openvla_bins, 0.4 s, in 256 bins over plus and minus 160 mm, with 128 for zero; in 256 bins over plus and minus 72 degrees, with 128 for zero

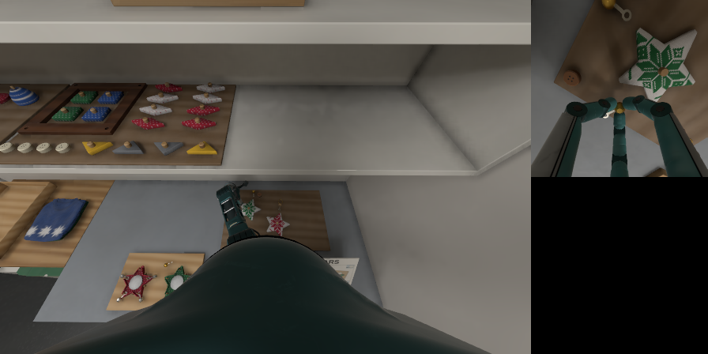R -171 144 961, 0 56 83, 12 82 -56, 12, tips 0 -14 152, 12 7 152, -13 8 152. Base. Camera 922, 0 -56 -83

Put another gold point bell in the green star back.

128 126 125 128 128 128 0 128 128 128 128 128 128 128 128 128 128 128 128
